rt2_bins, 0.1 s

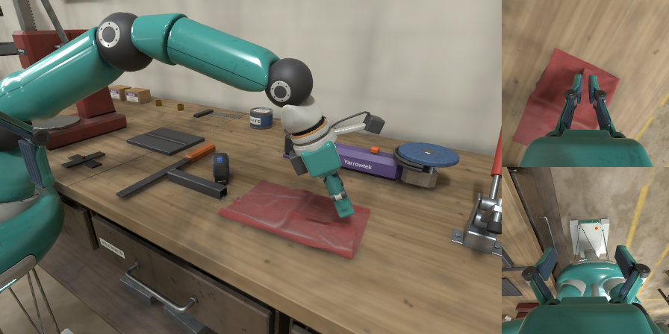R 495 42 205, 0 0 -100, 0 -100 0, 96. L 692 457 56, 40 22 -89, 45 -89 -1, 11. Camera 809 -7 346, -50 75 -43, 83 56 -1

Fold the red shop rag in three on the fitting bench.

0 128 128 128 128 128 128 0 116 132 131 125 137 119 211
